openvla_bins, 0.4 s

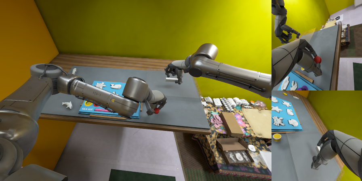R 207 -62 714, -2 69 73, -56 -61 56, 27, tips 15 20 122, 17 81 123, 7 47 80, -11 43 71. L 102 100 626, 2 69 72, -83 42 -38, 15, tips 16 -28 122, 18 -72 123, 7 -47 70, -11 -45 62. Base. Head 15 46. Camera 574, 0 -70 -71

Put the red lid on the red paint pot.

128 128 128 128 128 128 67 128 128 128 128 128 128 128 128 128 128 128 128 55 111 133 128 128 128 2 128 128 128 128 128 128 128 127 128 128 127 126 128 128 128 128 128
